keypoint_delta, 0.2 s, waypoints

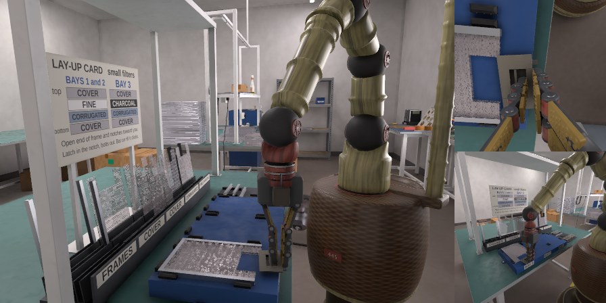R 108 334 599, 1 100 0, 100 -1 -9, 7. Base. Camera 1152, 0 17 98, 100 2 0

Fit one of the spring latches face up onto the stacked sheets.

R495502500506499498493500500 B500500500
